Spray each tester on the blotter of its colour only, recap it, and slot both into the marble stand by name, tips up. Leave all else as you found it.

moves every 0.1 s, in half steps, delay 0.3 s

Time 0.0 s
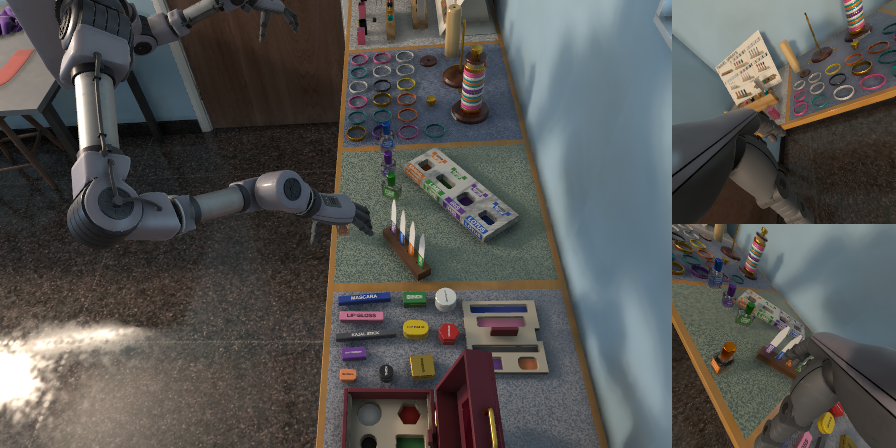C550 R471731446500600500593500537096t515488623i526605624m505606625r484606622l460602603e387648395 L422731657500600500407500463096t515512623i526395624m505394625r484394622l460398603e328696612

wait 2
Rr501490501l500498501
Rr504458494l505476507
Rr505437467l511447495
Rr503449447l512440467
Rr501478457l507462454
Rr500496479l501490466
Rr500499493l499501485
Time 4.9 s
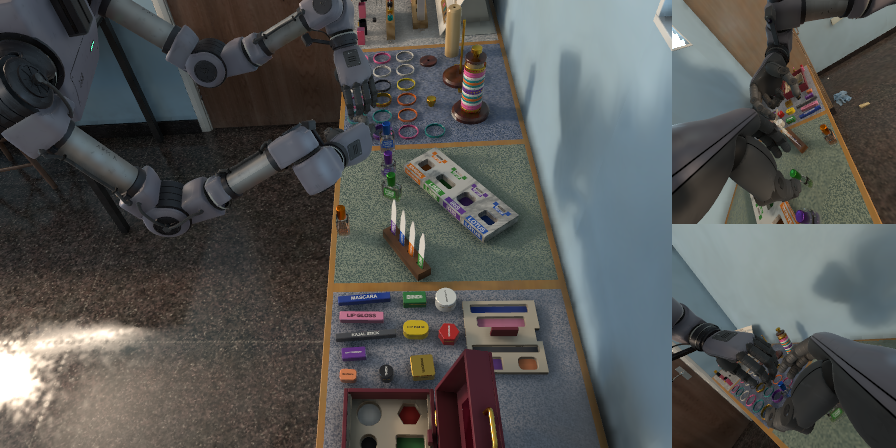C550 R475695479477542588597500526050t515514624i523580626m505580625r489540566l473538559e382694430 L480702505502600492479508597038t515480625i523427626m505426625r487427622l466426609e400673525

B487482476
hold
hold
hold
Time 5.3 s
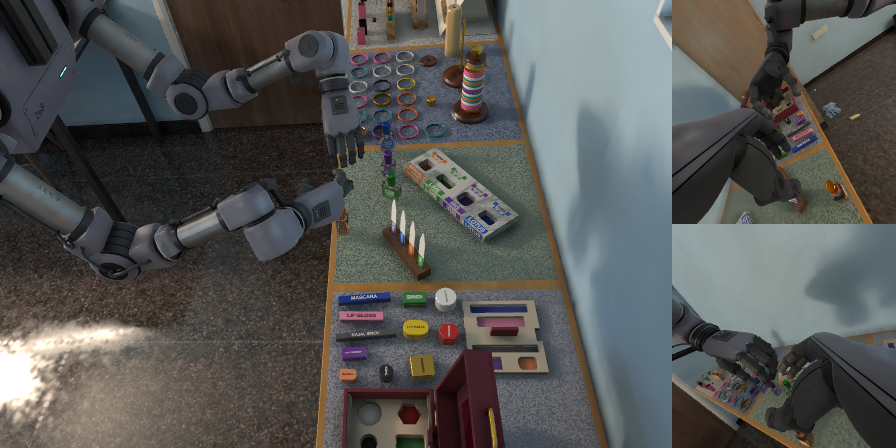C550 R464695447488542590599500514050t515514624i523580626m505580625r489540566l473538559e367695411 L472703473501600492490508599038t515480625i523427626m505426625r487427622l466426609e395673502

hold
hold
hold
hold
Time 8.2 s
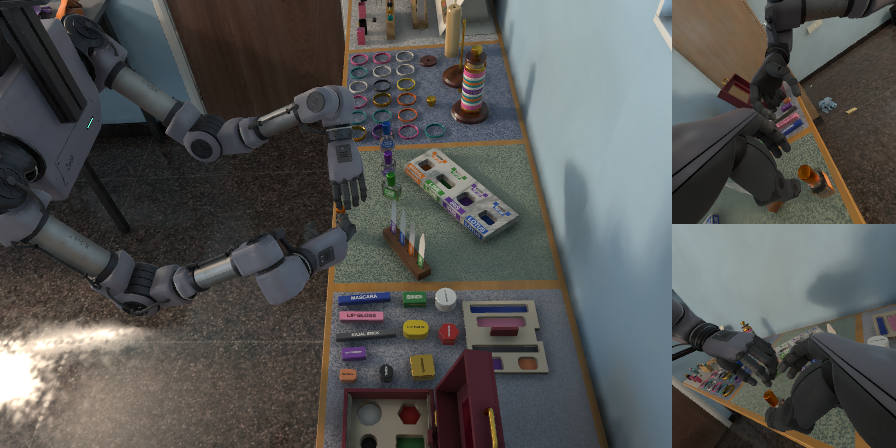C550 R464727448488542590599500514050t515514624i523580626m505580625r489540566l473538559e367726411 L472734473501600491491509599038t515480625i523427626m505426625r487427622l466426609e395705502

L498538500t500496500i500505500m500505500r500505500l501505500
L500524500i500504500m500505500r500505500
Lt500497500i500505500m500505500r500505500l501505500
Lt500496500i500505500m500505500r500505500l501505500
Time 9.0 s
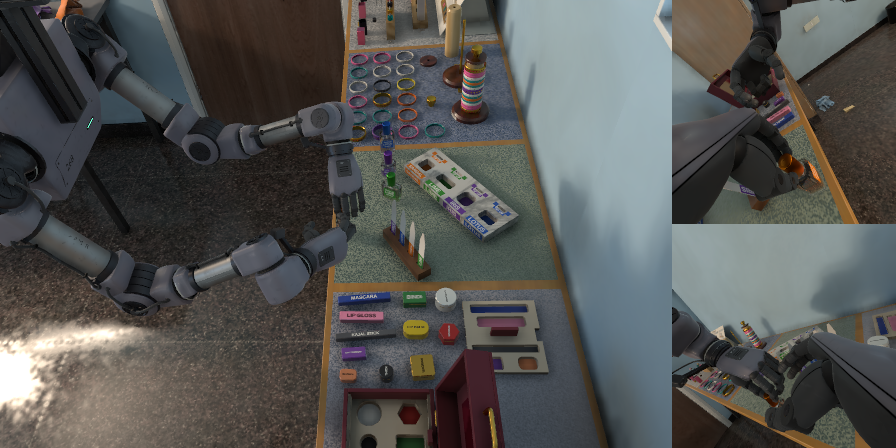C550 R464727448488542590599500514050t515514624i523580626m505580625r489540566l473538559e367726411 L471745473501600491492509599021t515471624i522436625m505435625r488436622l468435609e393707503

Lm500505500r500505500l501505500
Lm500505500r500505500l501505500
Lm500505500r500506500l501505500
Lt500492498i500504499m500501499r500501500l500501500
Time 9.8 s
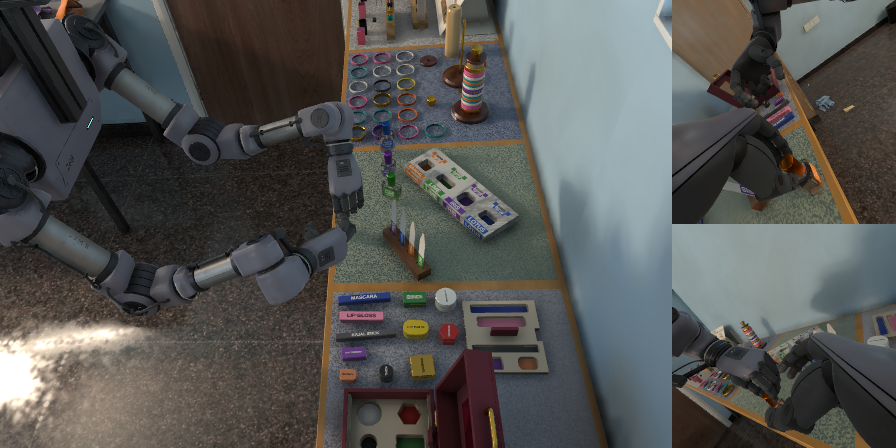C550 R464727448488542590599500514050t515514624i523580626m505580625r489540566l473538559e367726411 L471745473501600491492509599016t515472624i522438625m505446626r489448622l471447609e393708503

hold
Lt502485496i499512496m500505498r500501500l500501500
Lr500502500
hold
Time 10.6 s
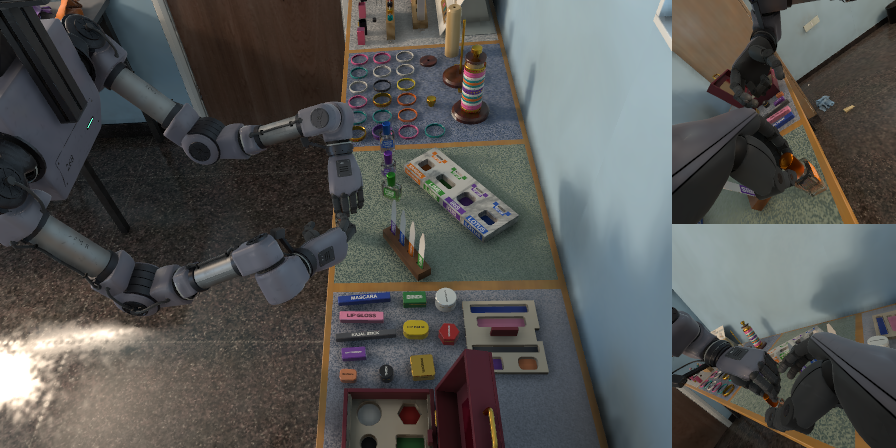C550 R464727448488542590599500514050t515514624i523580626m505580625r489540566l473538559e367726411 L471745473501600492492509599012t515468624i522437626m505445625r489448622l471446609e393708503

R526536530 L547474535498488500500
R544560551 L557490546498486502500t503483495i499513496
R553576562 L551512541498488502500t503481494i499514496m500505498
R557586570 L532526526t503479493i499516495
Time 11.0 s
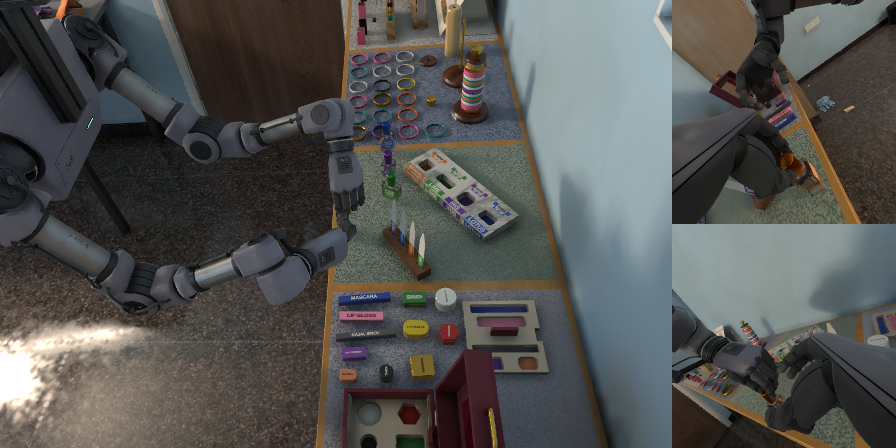C550 R465728449488542590599500514050t515514624i523580626m505580625r489540566l473538559e367726411 L473743474501600491491509599012t515468624i522437626m505446625r489448622l471446609e395706504

R557586572 L513524511t503478492i499517494m500506497
R549578575498502500500 L502516500
R540570577 L500508498
R523546567
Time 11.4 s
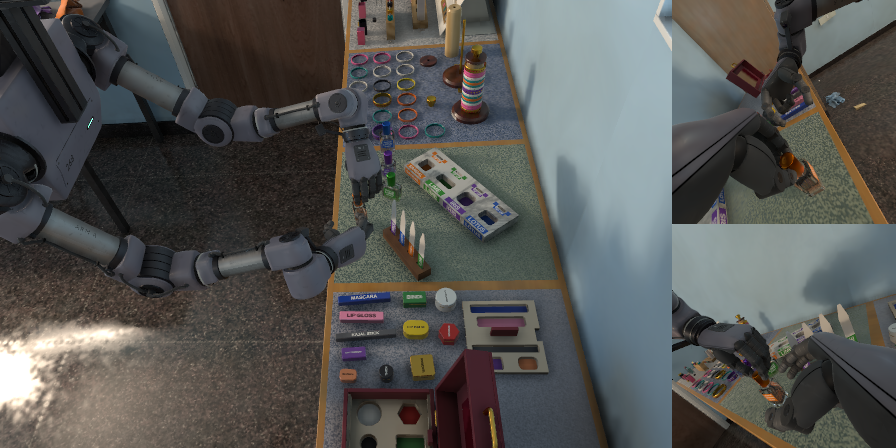C550 R475742461487542590599500514050t515514624i523580626m505580625r489540566l473538559e376721419 L483743482500599490483510598011t515468624i522437626m505446625r489448622l471446609e402700511

R508528554t500501500i500498500m500499500
R500512534t500505500i500495500m500495500
R497506520
Rt500505500i499494500m500495500
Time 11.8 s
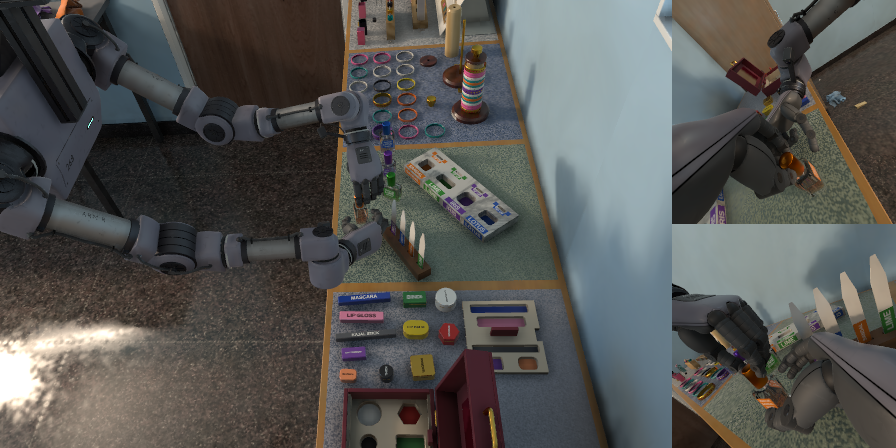C550 R483756477487542590599500514050t515514624i523580626m505580625r489540566l473538559e389709426 L483745482500599490483510598011t515467624i522437626m505446625r489448622l471446609e402700511

Rt500504500i499494500m500495500
Rt500504500i499494500m500495500
Rt500504500i499494500m500495500
Rt500504500i499494500m500495500
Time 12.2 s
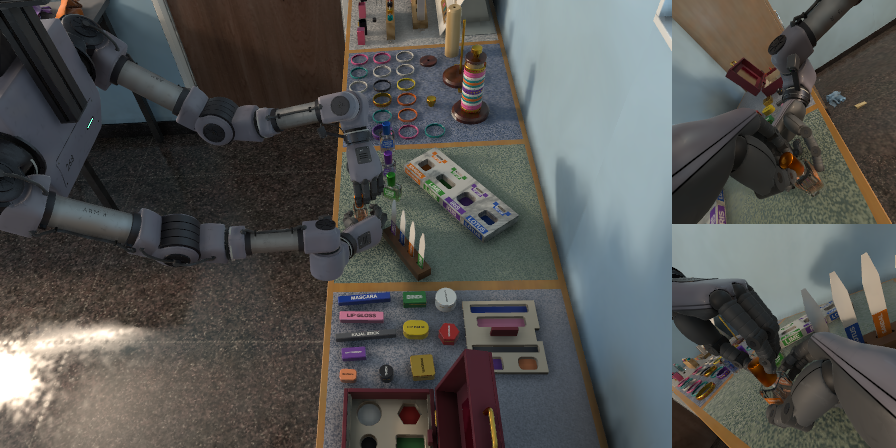C550 R483757481488542590599500513039t515519624i523573626m505574625r489540566l473538559e389709428 L483745482500599490483510598011t515467624i522437626m505446625r489448622l471446609e402700511

Rt500499500i499494500m500495500
Ri500498499m500495500
Rt500505499i500496499m500499499
R498500500t501517497i499492498m500495498r500500498l500500498 Lt504475490i498519492
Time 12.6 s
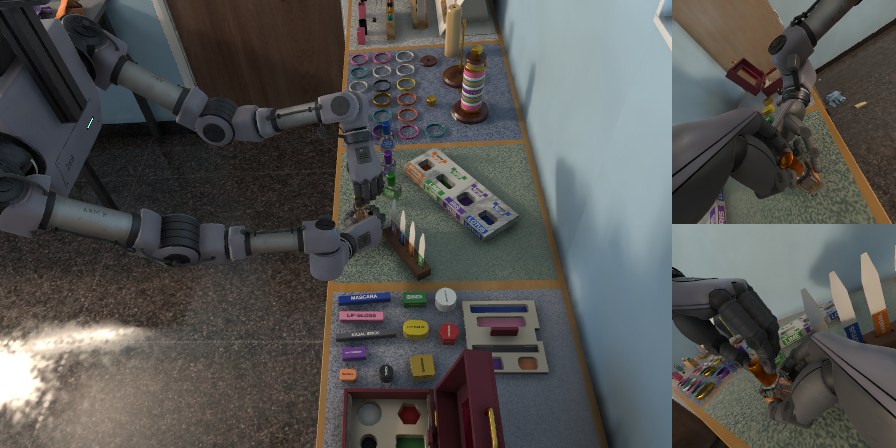C550 R483757481488542590599500513030t515522625i522567626m505568625r489540566l473538559e389709428 L483745482500599490483510598011t515467624i522437626m505446625r489448622l471446609e402700511

Rt503531490i499485495m500488495r500500497 Lt506463481i498526488m500510495
Rt505543481i498477491m500481491r500500497l500500497 Lt507460478i498528487
Rt505544479i498476490m500480490r500500497 L500500500t507459478i498529487m500512495r500501500l500502500
Rt506544479i498475490m500479490r500500497l500500498 Li498530486
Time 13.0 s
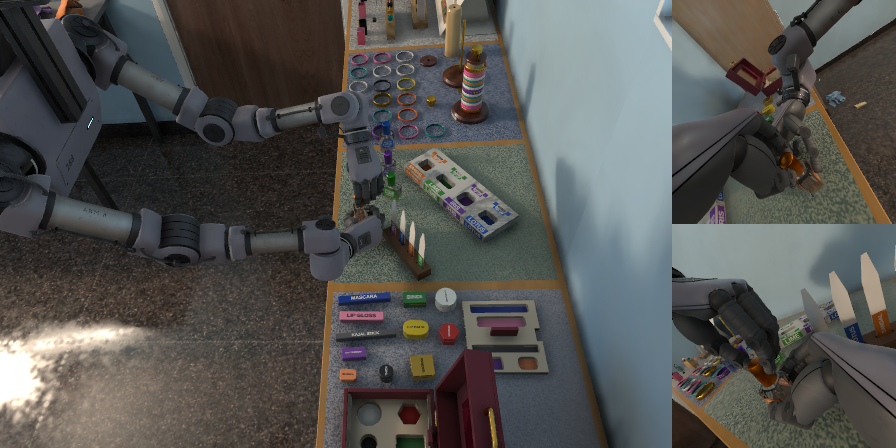C550 R483757481488542590599500513027t515524624i522566626m505566625r489540565l473538558e389709428 L483745482500599490483510598011t515467624i522438626m505446625r489448622l471446609e402700511

Rr500500497l500500498 L498494498t508461479m500512494
Rr500500497l500500498 L498488498i497533485m500505498
Rr500501497l500501498 L500480498
L502474500
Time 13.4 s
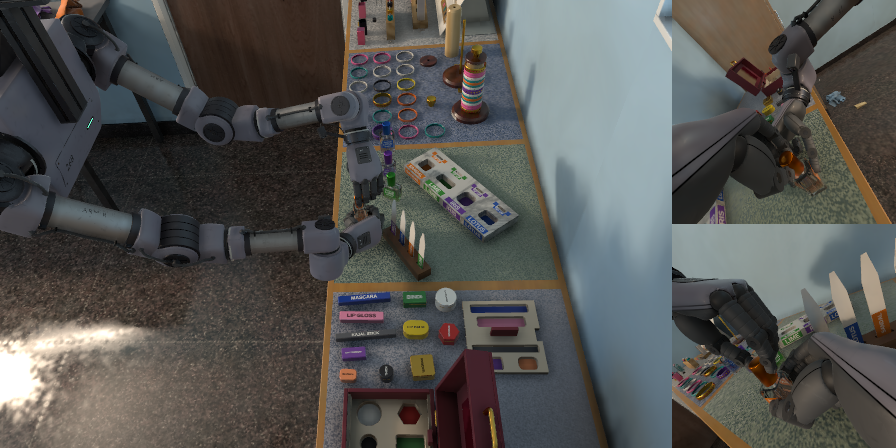C550 R483757480488542590599500513025t514525624i522565625m505566625r489540561l473538556e389709428 L483745482500599490483510598006t513464623i522436626m505451623r489449622l471448609e402700511

Rr500501498l500501498 L502472498t509463479i497534483
Rt506537485i498481493m500483493 L502468498
Rt503516496i499493498m500494498r500499500l500499500 L498468500t507468481i498523489m500510494r500502500l500501500
Rt501500500i500501500m500500501r500500501l500500501 L498468502t505473484m500512494r500503500l501503500
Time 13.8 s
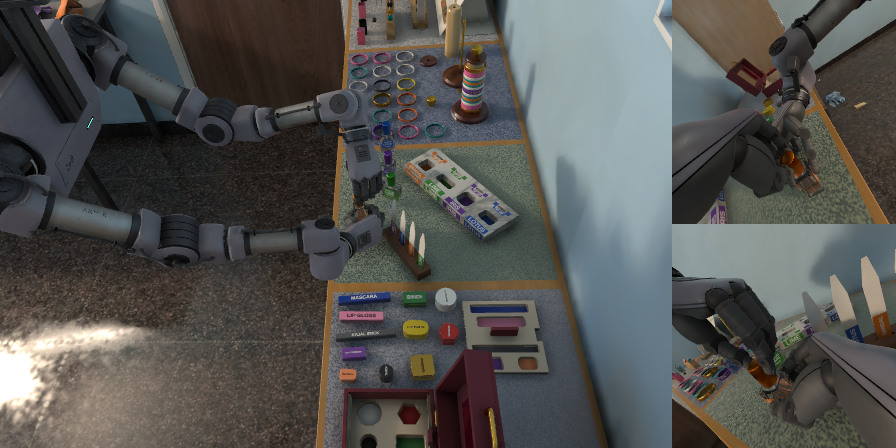C550 R483756481488542590599499513025t514524624i522564625m505565625r488541558l473539553e389709428 L482743483500600490482510598005t513463623i522435627m505452624r489449622l471448609e402700511

Ri500501500m500501500r500500501l500500501 L498472500t500511506i500494502m500499501r500500499l500499500
Rt500499500i500501500m500501500 L500482500t500508505m500500501r500499500l500499500
L500492500t500505504i500498501m500499500r500498500
Rt500498500i500502500m500502500 Lt501488495i499510496m500505497
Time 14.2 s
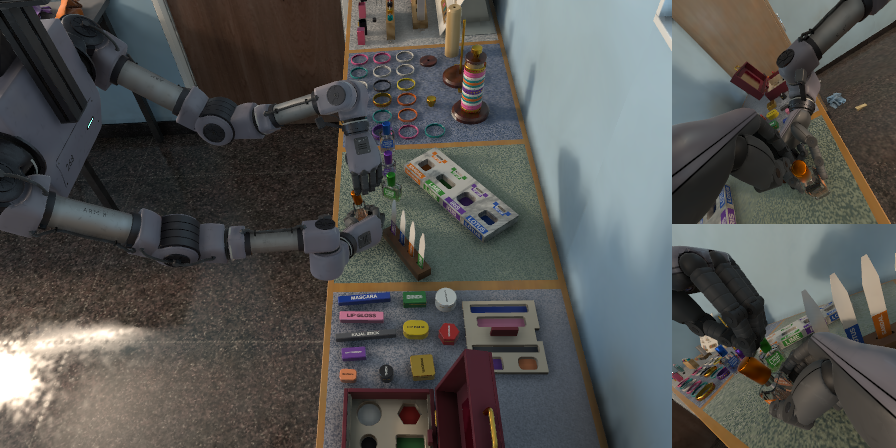C550 R483757480488542590599500513027t514523624i522565626m505566625r488541558l473539553e389709428 L483737482500599490483510598000t515451619i521447624m505450624r489451622l471449609e402699511

Rt500495500i501507500m500506500r500499502l500499502 Lt504471484i498519492m500509495
Rt501494500i501511499m500511500r500499505l500499504 Lt506463476i498523489m500513493
Rt501494500i501510500m500510500r500499506l500499504 Lt506467478i498521490m500512494
Rt501497500i501505500m500505500r500500505l500500504 Lt504476485i499517493m500509496
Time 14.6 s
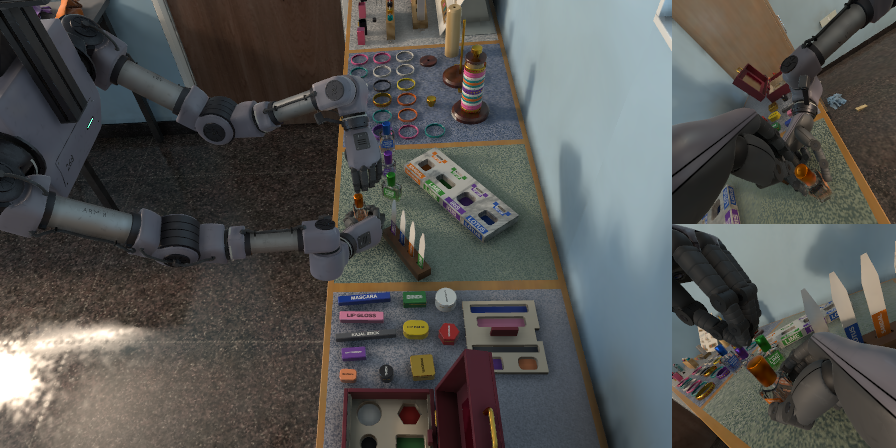C550 R483757481488542590599500513031t514521624i522567626m505568625r488541558l473539553e389709428 L483734482500599490483510598000t516455623i521444625m505449625r489449622l471448609e402699511

Rr500500503 Lt503483490i499512495m500507497
Lt502489492i499509496m500503498r500498500l499498500
Rr500500501 Lt500505498i500497499m500492500r499490501l499494500
Lt499522502i501485501m500480502r498482500l497484500
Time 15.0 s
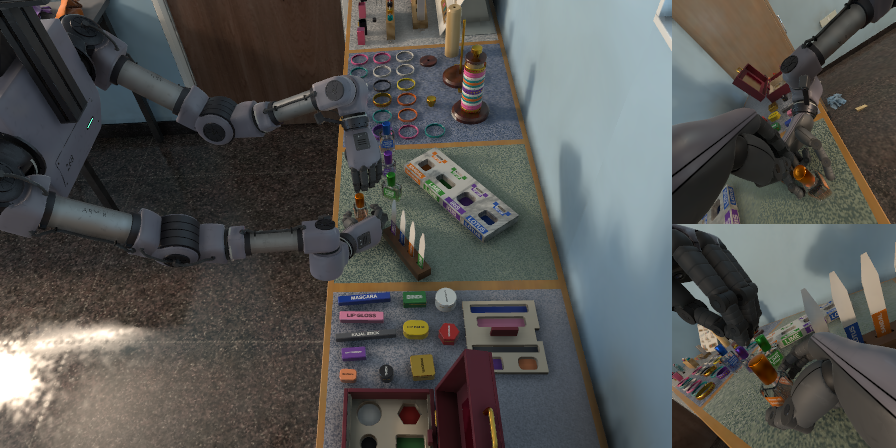C550 R483757481488542590599500513048t515515624i523578626m505579625r489540564l473538558e389709428 L483734482500599490483510598000t515450621i521445625m505450625r489449622l471448609e402699511

Lt499527503i502482502m500483502r499487500l497487500
Lt499521504i501487502m500486501r499489499
Ll499494500
Lt500502501r500497500
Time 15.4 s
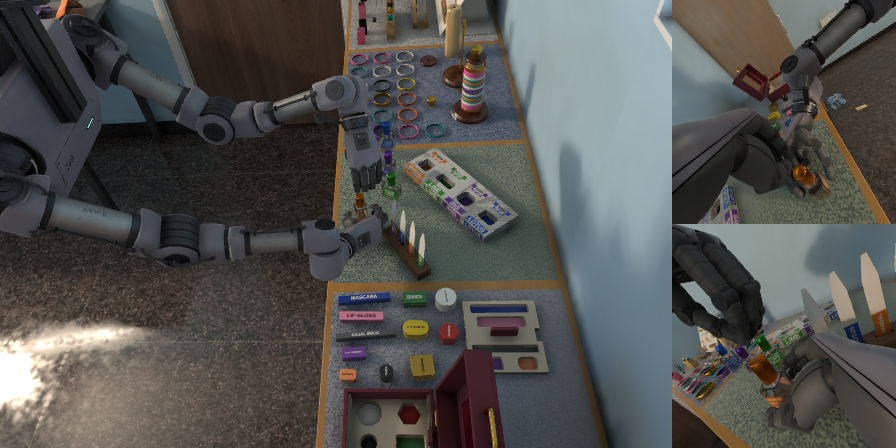C550 R483757481488542590599500513049t515515624i523578626m505579625r489540566l473538559e389709428 L483734482500599490483510598001t515457620i522441624m505442625r488440622l470441610e402699511

Lt501500500i500501499m500500499
hold
Lt501499500l500499500
hold
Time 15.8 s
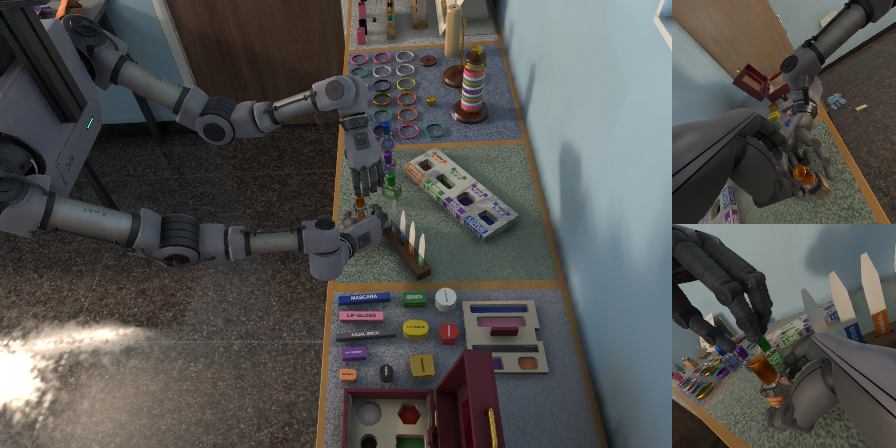C550 R483757481488542590599500513049t515515624i523578626m505579625r489540566l473538559e389709428 L483734482500599490483510598035t514478624i523428626m505429626r487429621l467430610e402699511

Li500501500
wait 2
L500502500
L500508498502500498500
L500518498
L500528496502500498500
L502536500
L502542500t500501501i500501500
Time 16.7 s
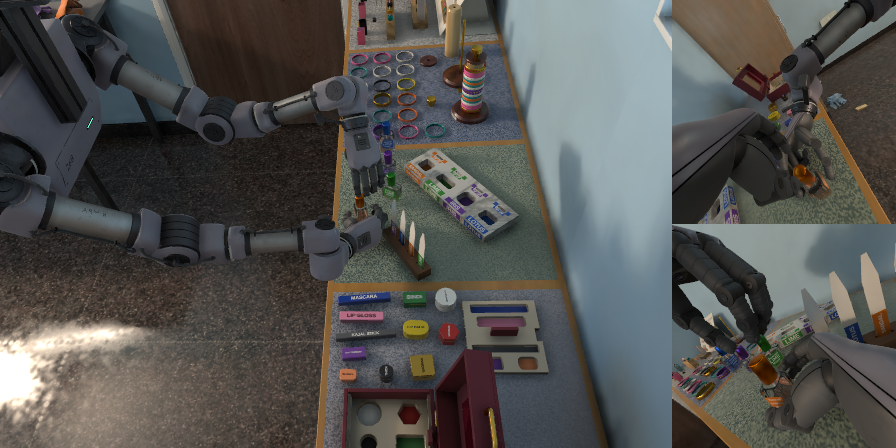C550 R483757481488542590599500513049t515515624i523578626m505579625r489540566l473538559e389709428 L483735482501600491483509598033t515477624i523430625m505430625r487429622l467429610e402699510

L500534500t500498501i500504500m500504500r500504500l501503500
L498522500t500496500i500505500m500505500r500505500l501505500
L500508500t500494500i499505500m500505500r500505500l501505500
Lt500494500i499505500m500505500r500505500l501505500
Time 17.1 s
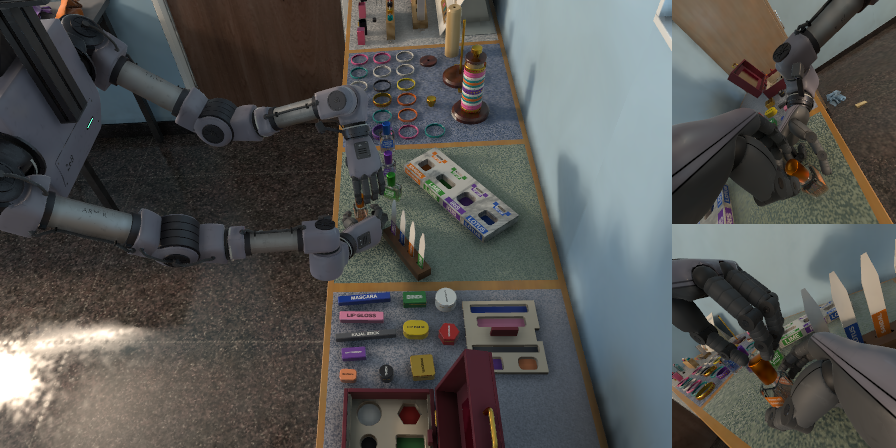C550 R483757481488542590599500513049t515515624i523578626m505579625r489540566l473538559e389709428 L483742482502600491483509598033t515477624i523430625m505430625r487429622l467429610e402700510

Lt500495500i499505500m500505500r500505500l501506500
L500500500t500495500i499506500m500505500r500505500l501506500
Lt500500499i500501500m500505500r500505500l501506500
Lm500505500r500505500l501506500
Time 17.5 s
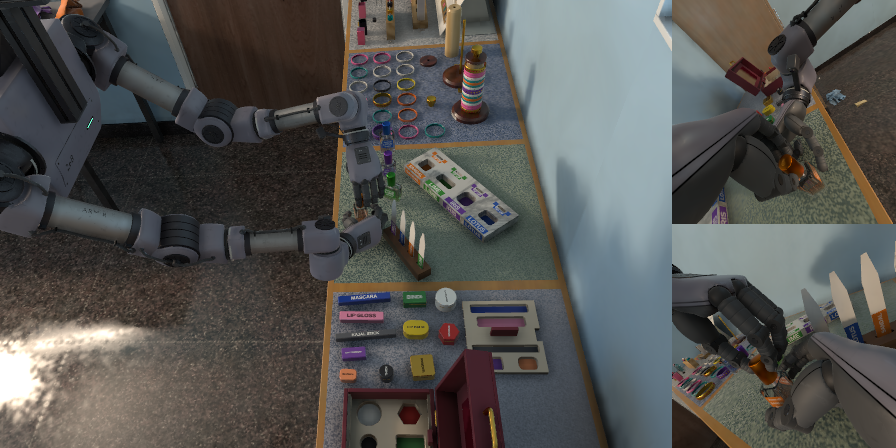C550 R483757481488542590599500513049t515515624i523578626m505579625r489540566l473538559e389709428 L483745482502600491483509598020t515471625i522437626m505436625r488436622l468435610e401700510

Lm500505500r500505500l501506500
Lm500505500r500505500l501506500
Li500502499m500500499l500502500
Lt501492498i500506498m500501498
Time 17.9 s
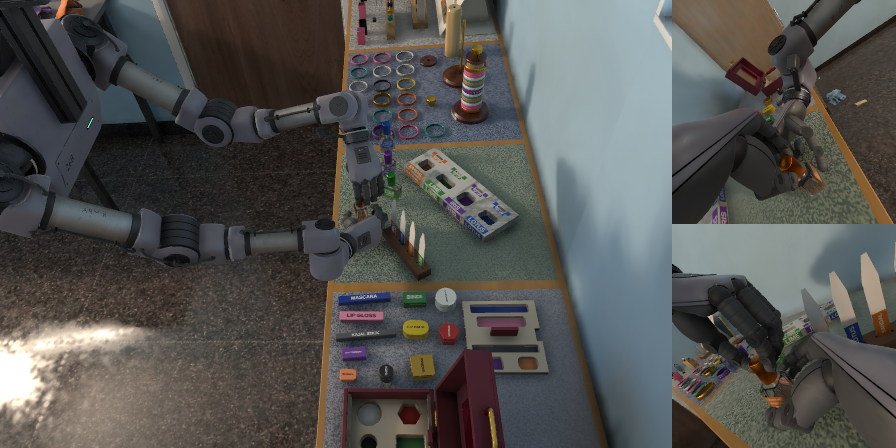C550 R483757481488542590599500513049t515515624i523578626m505579625r489540566l473538559e389709428 L483745482502600491483509598017t515472624i522438626m505442625r488442622l470443610e401700510

Lt502485496i499509497m500502498r500501500
L500498500t502483495i499510497m500504498
L500492500m500504499
L500480500t502485496i499511497
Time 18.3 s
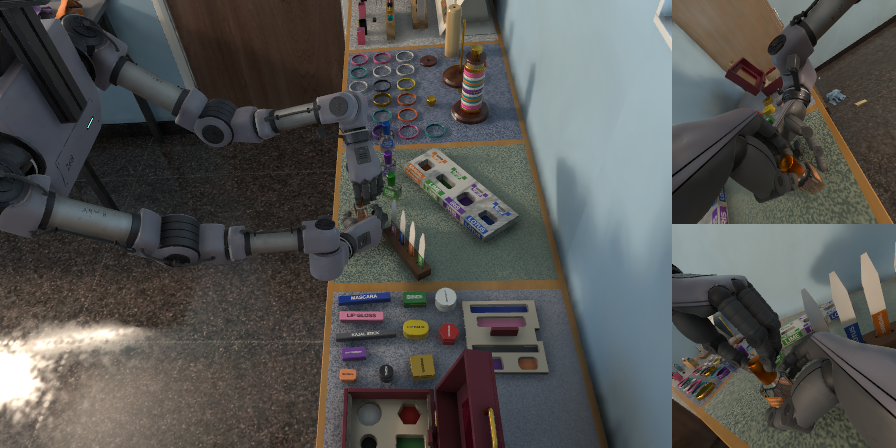C550 R483757481488542590599500513049t515515624i523578626m505579625r489540566l473538559e389709428 L483745482502600491483509598015t515471624i522439625m505444624r489446622l470446610e401700510

L500466500i499512496
L500458500t502485496
L500456500t502484495m500504498
L500464500i499513496
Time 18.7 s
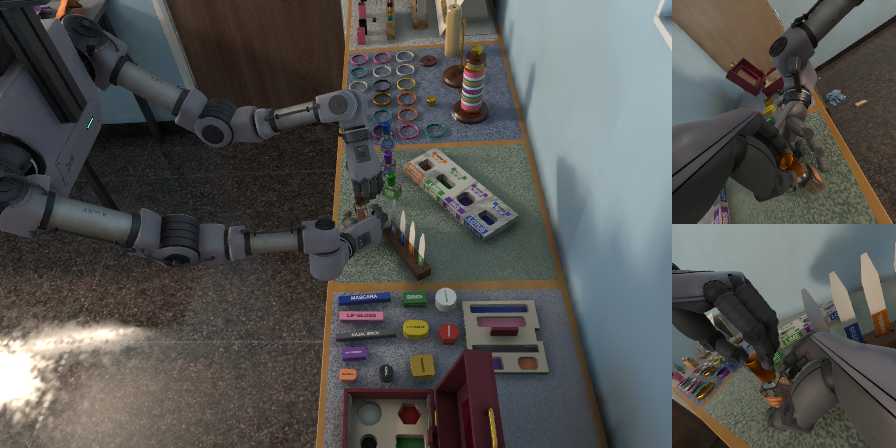C550 R483757481488542590599500513049t515515624i523578626m505579625r489540566l473538559e389709428 L483743482502600491483509598012t515469623i522438626m505445625r489447622l470446610e401700510

L500476500t503483495
L500488500i499513495
Lt503482494i499514495
hold
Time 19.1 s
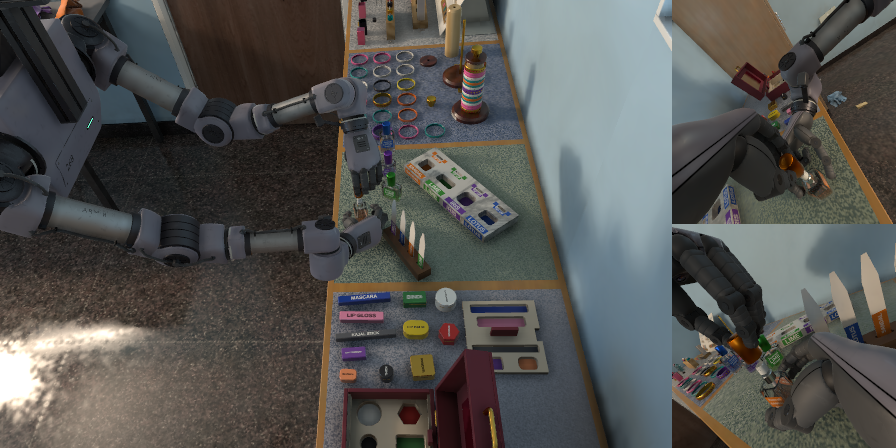C550 R483757481488542590599500513049t515515624i523578626m505579625r489540566l473538559e389709428 L483735482502600491483509598012t514469624i522438626m505445625r489447622l470446610e402699510

Lt503481494
Lt503481493
R499496492 L498500496500504500500t503480493
R501488480 L493498492500508500500i499515494
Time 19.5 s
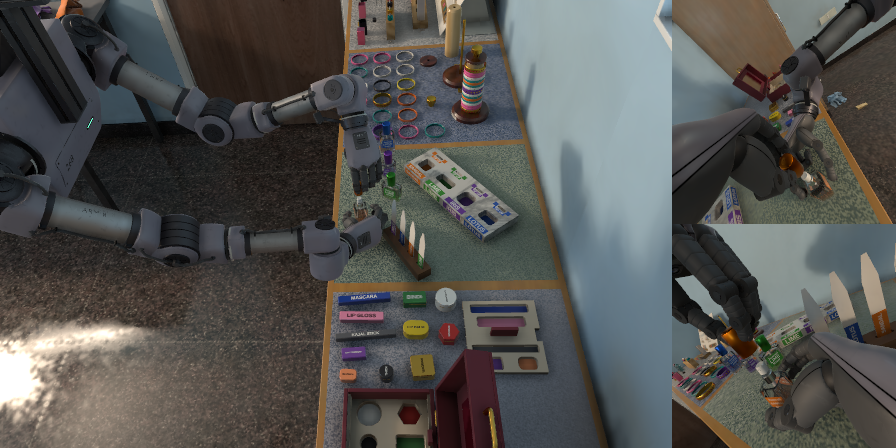C550 R483757481488542590599500513049t515515624i523578626m505579625r489540566l473538559e389709428 L483733482502600491483509598012t514469624i522439626m505445624r489447622l470446610e402699510

R503470452 L480496477498524500500t504480493m500505498
R504448421 L463494461494542500500i499516494
R504432410 L456492451494552500500
R502424412 L459490453494550500500
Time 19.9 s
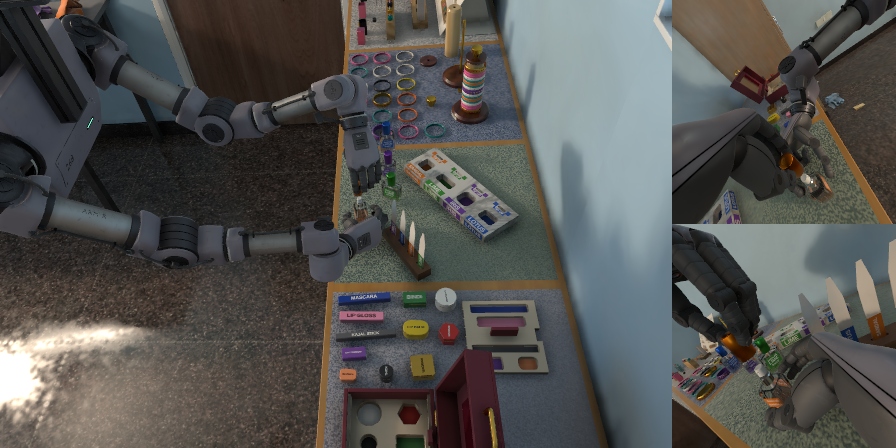C550 R483756478488542590599500513049t515515624i523578626m505579625r489540566l473538559e388710427 L482733481501600491487509599012t514468623i522438626m505445625r489447622l470446610e402699509

R499424428 L472492468496536502500
R497424436 L483498483498520502500
R496428442
R498428442
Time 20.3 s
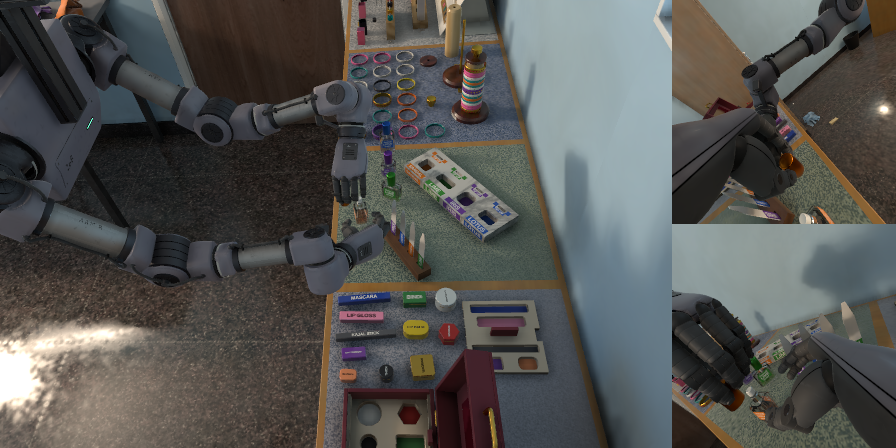C550 R483740459488543590599500513049t515515624i523578626m505579625r489540566l473538559e384715418 L473731471497599487522513597011t514468624i522438626m505445625r489447622l470446610e404694504

R502424442494496496500 L500500500
R508424447483492493500i500499500
R519426455469486486500t500504500i500496500m500496500 Lm500503498
R530432464457480481500t500508500i499492500m500493500
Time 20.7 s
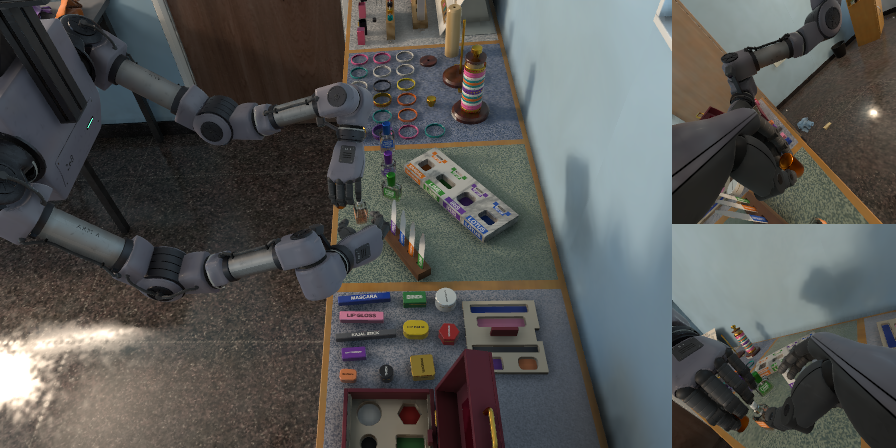C550 R483727448488543589599500513049t515515624i523578626m505579625r489540566l473538559e383715412 L472731470496599487525514596011t514468624i522438626m505445625r489447622l470446610e405693504

R535446481448476478500t500510500i499490500m500490500
R538464497442474474500t500511500i499489500m500489500
R535484512440474474500t500506500i499494500m500495500
R533494520442474474500t500504500i500496500m500495500
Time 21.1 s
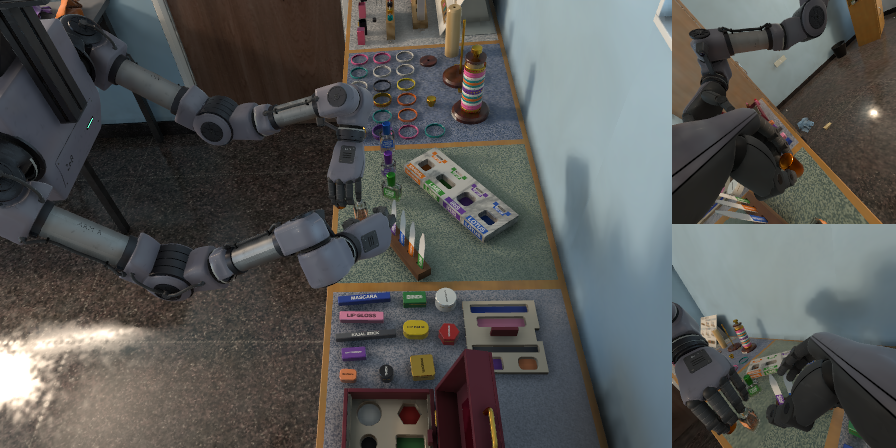C550 R488712438485568572596493527035t515521625i523571626m505572625r489540566l473538559e395704408 L472731470496599487525514596012t514468624i522438626m505445624r489447622l470446610e405693504

R534498522442474476500t500500499m500499500
R535498520442474474500t501507498i500495499m500496499r500500499l500500499
R531510518446478476500t500501500i500499500m500499500r500500501l500499500
R525528516456482479500t500503499i500498499m500498499r500501500
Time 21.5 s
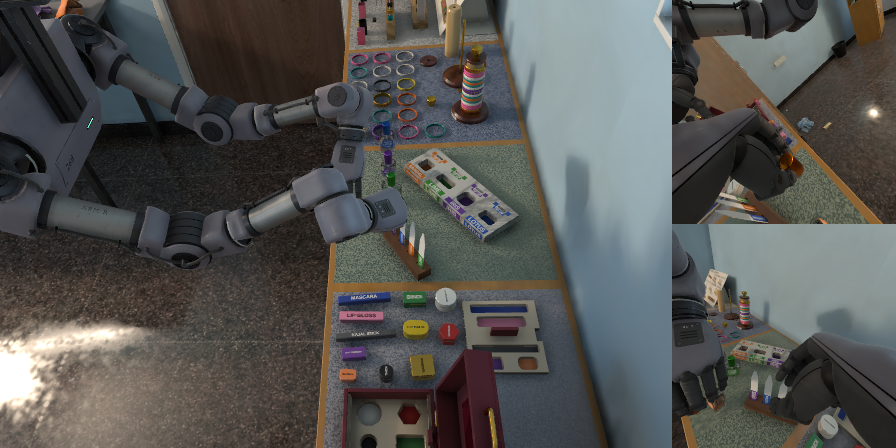C550 R495711440490593536587491548021t515528624i522564626m505565625r489540566l473538559e403692419 L472731470496599487525514596012t514468624i522438626m505445624r489447622l470446610e405693504

R515544513469488486500t501510497i500495498m500495498r500500498l500500499
R506550506483494493500t500498500i500501500m500501500r500499500l500500501
R502544500t500503500i500499500m500498500r500500499l500501500
R500528500t499494502i500504501m500503501r500500501l500500501 Lt504479493m500503500
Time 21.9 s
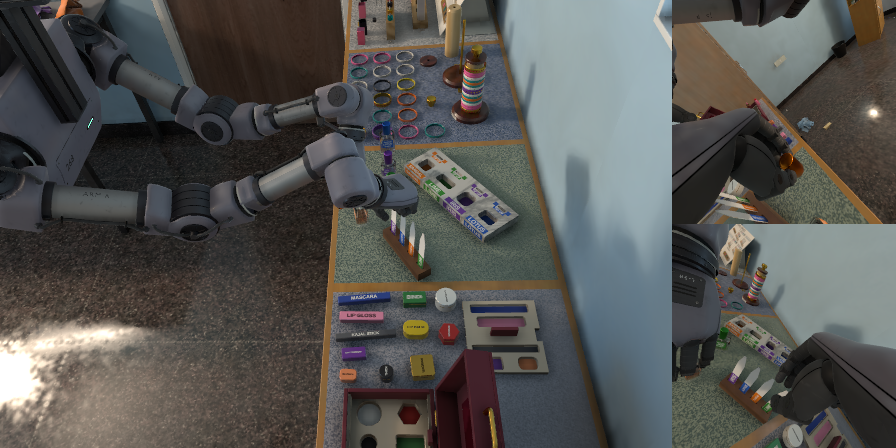C550 R501716442501600505579496561013t515533623i522560624m505562624r489541565l473537559e405686428 L472731470496599487525514596012t514468624i522438626m505445624r489447622l470446610e405693504

R502510500
Rm500502501r500500501
R500500500
Ri500501500
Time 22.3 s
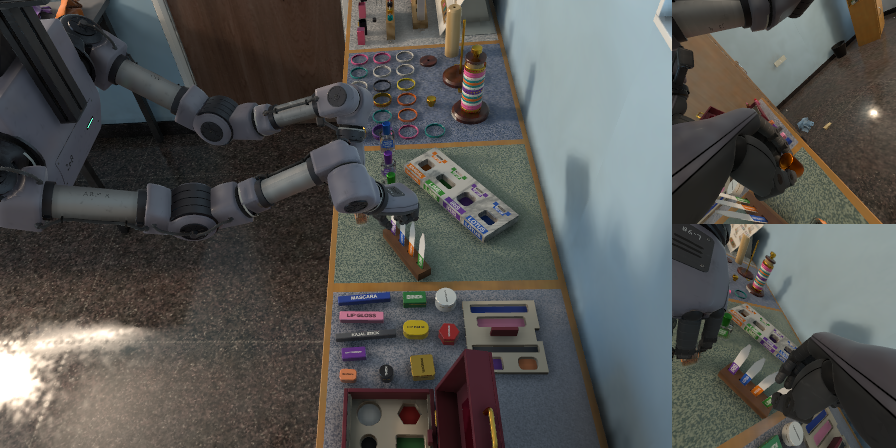C550 R502722442502600502579497562016t515532624i522562625m505563625r489540565l473538559e404688428 L472731470496599487525514596012t515468624i522438626m505445625r489447622l470446610e405693504

hold
B501504497
B505515491
B511529482
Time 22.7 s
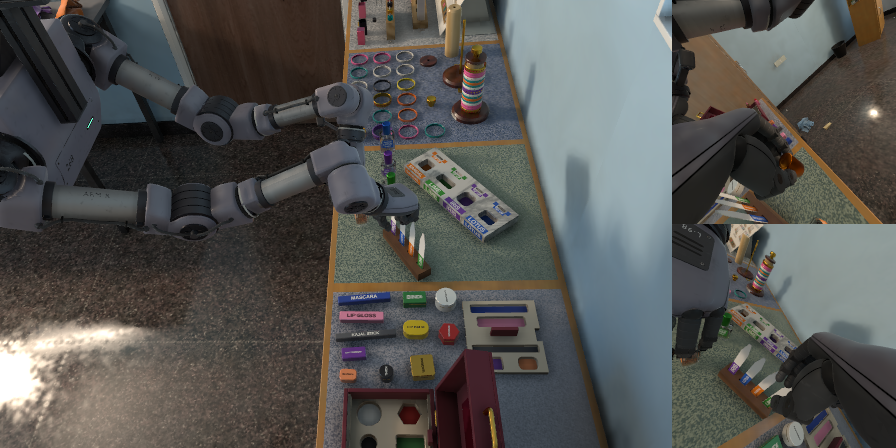C550 R502722442502600502579497562018t515530624i522563625m505563625r489540566l473538559e404688428 L472731470496599487525514596012t515468624i522438626m505445626r489447622l470446610e405693504

B516543473
B520552468
B522557465
B522557465
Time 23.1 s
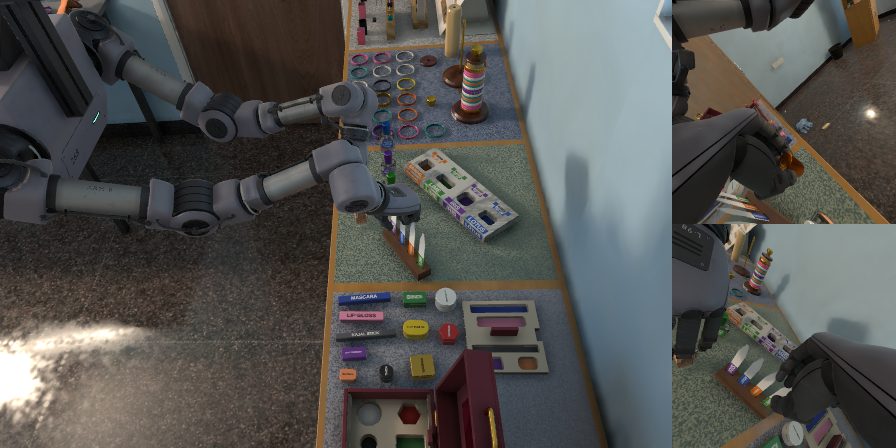C550 R504722444502600502581497558018t515530624i522564625m505563625r489540566l473538559e406688434 L476731473496599487529514595012t515468624i522438626m505445626r489447622l470446610e410693510

B520553467
B516544472
B511530481
L496500494498500500500 B505515490
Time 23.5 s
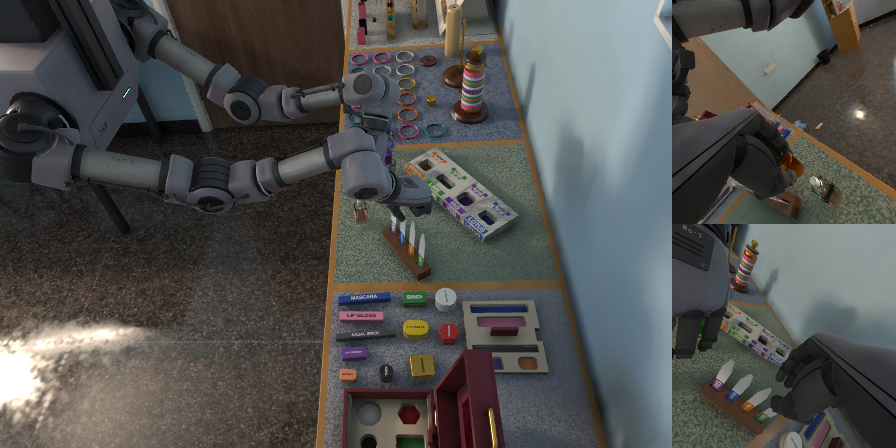C550 R511722449502600502587497550018t515530624i522564625m505563625r489540566l473538559e413688449 L486731481494599488539513591012t515468624i522438626m505445626r489447622l470446610e424693524

hold
hold
hold
hold
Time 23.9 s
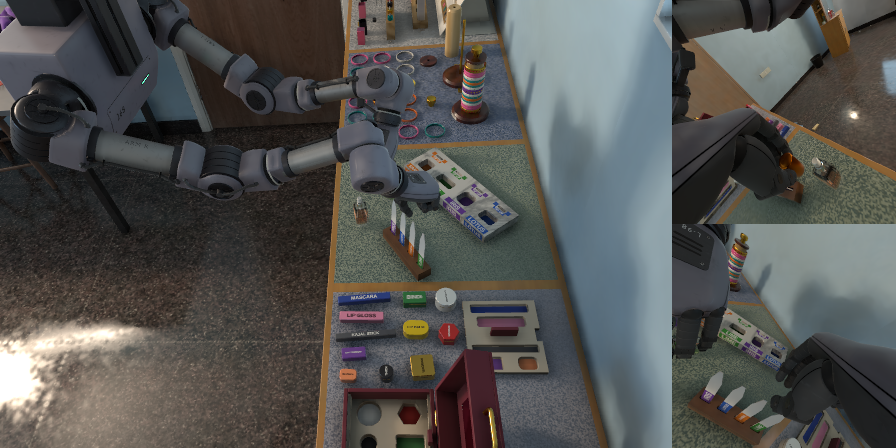C550 R514722450502600502589497546018t515530624i522564625m505563625r489540566l473538559e415688454 L490731483494599487542514590012t515468624i522438626m505445626r489447622l470446610e429694528

L502500502
hold
hold
hold
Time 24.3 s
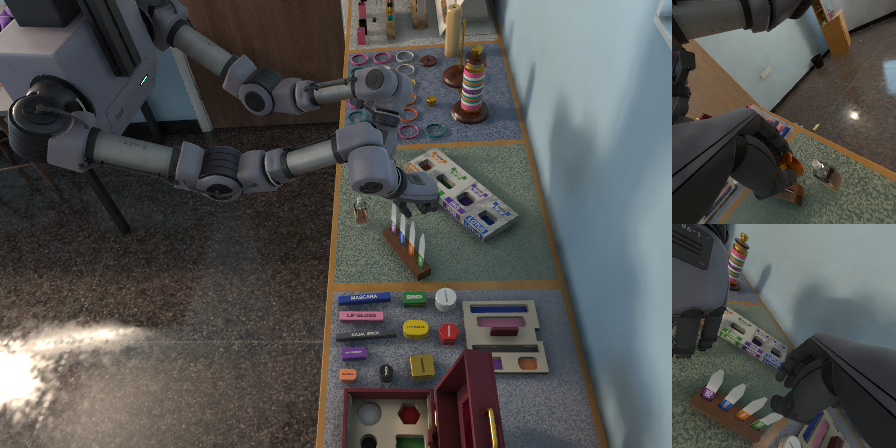C550 R513722450502600502588497547018t515530624i522564625m505563625r489540566l473538559e415688453 L490731483494599487542514590012t515468624i522438626m505445626r489447622l470446610e429694528

R498520502
R498540502
R494562502
R496566500
R496560498498500500500
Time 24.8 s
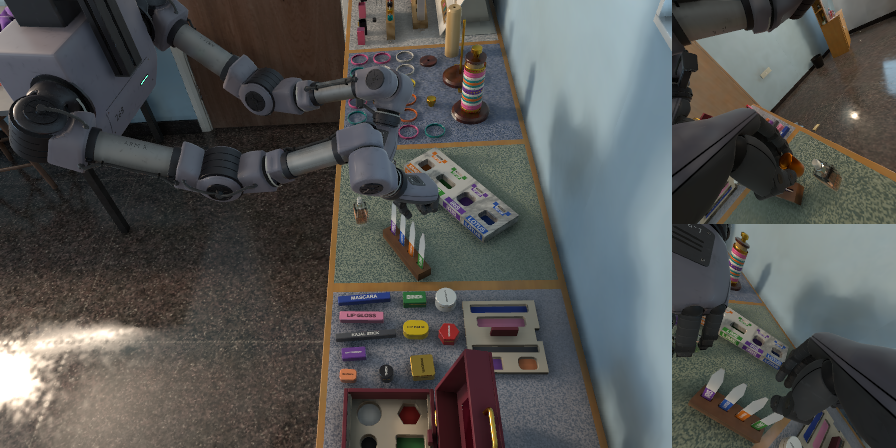C550 R513726450502600502588497547018t515530624i522564625m505563625r489540566l473538559e415689454 L490731483494599487542514590012t515468624i522438626m505445626r489447622l470446610e429694528

R498546498t500501500i500499500m500498500
R498530498t500504500i500496500m500495500
R500514498m500495500
Rt500504500i500496500m500495500
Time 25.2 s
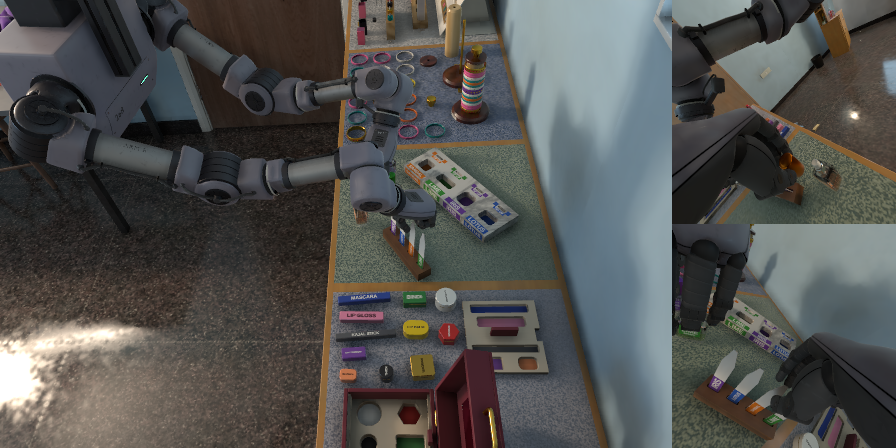C550 R512738450502600501588498547018t515530624i522563625m505563625r489540566l473538559e413692453 L490731483494599487542514590012t515468624i522438626m505445626r489447622l470446610e429694528

R500500500t500503500i500496500m500495500
Rt500503500i500496500m500495500
Rt500503500i500495500m500495500
Rt500503500i500495500m500495500
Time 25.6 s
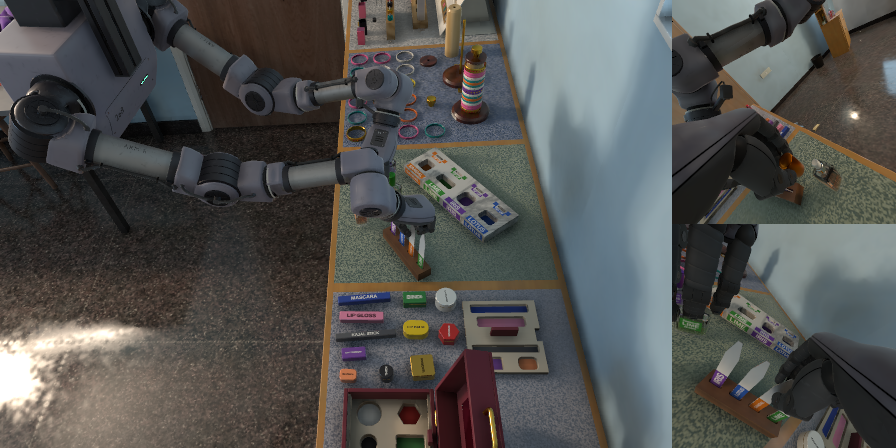C550 R512740450502600501588498547008t515535624i521559625m505557625r489540566l473538559e413692453 L490731483494599487542514590012t515468624i522438626m505445626r489447622l470446610e429694528

Rt500504500i500495500m500497500
hold
Rt500503499i500499499m500498498
R500498500t501507497i500497498m500495497r500500498l500500498
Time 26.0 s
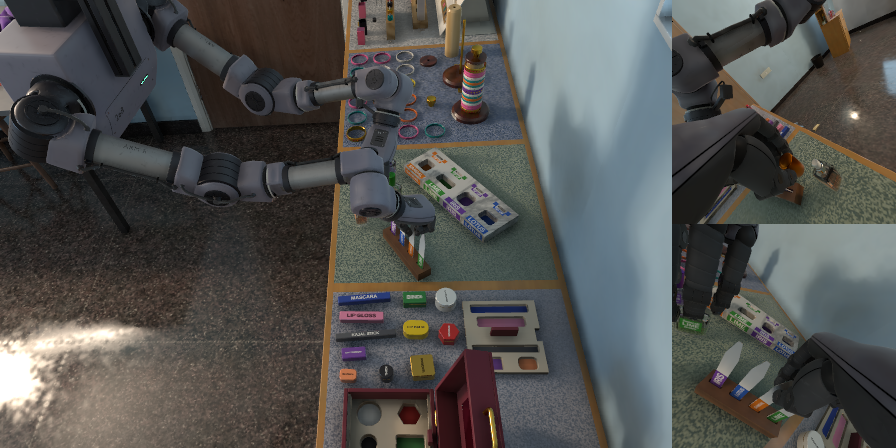C550 R512740450502600501588498547000t515538624i521553625m505551626r489540566l473538559e413692453 L490731483494599487542514590012t515468624i522438626m505445626r489447622l470446610e429694528

R500486500t502513495i500495497m500493496r500500497 L498504498
R502464500l500500497 L498508498
R504418502i500495498m500493497r500500497 L498508498
R504376502r500500497l500500498
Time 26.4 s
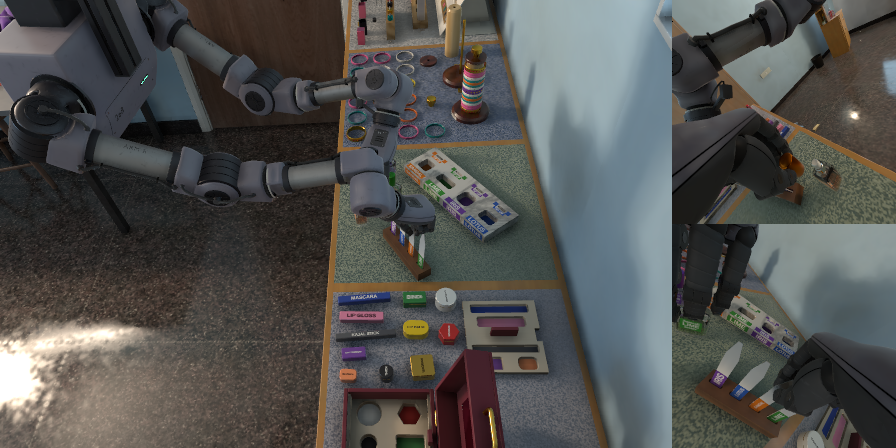C550 R512739450502600501588498547000t515539624i521552624m505551625r489540564l473538558e413692453 L490731483494599487542514590012t515468624i522438626m505445626r489447622l470446610e429694528

R500360500502500500500t501511496l500500498
R492376495508502501500i499494498r500500497l500500498
R467414480522506500500
R439448466538514497500r500501497l500501498
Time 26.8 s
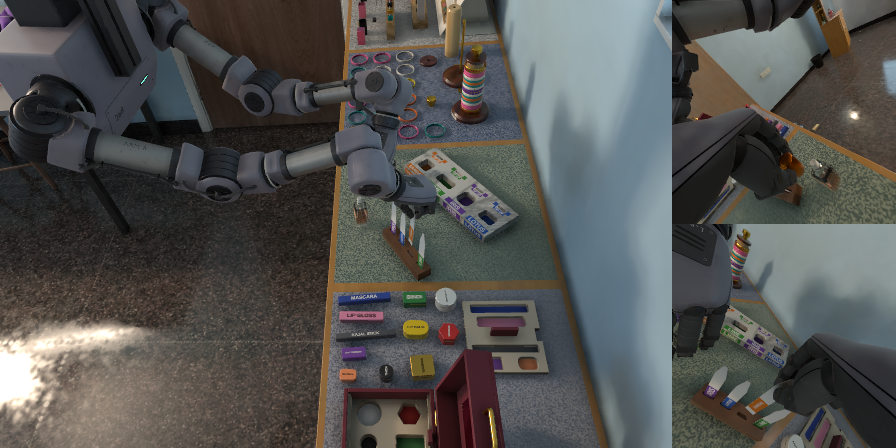C550 R513717450503600501589497546000t515540624i521552625m505550625r489540561l473538555e415688454 L489732482494599487542514590012t515468624i522438626m505445626r489447622l470446610e429694528

R413496462554520496500
R402532471564524497500
R397566487570524497500r500501499l500501498
R400584509572524495500
